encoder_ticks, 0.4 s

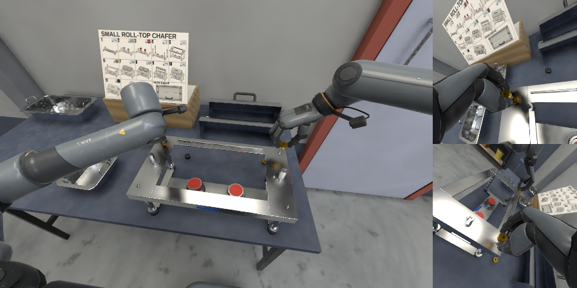R joints 93 81 -88 110 134 -55 -53, 527 -159 225, 1 1 -100, 4 100 1, 17, tips 17 31 123, 25 67 125, 6 63 124, -14 43 56. L joints 35 68 -36 130 40 -96 83, 544 250 202, 0 1 -100, -89 -46 0, 17, tips 16 -31 123, 25 -65 124, 6 -65 124, -14 -43 56. Torso joints 626. Base. Camera 131 9 602, 70 8 -71, 12 -99 0
3108,2967,1045,3298,3572,1421,1445,17,17,31,123,25,67,125,6,63,124,-14,43,56,2449,2821,1635,3523,2502,954,2994,17,16,-31,123,25,-65,124,6,-65,124,-14,-43,56,626,0,0,2048

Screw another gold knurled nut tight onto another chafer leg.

3108,2967,1045,3298,3572,1421,1445,3,18,40,121,25,59,123,6,61,123,-13,43,56,2447,2820,1632,3521,2497,957,2995,3,18,-43,120,24,-58,122,6,-60,122,-13,-43,56,626,0,0,2048
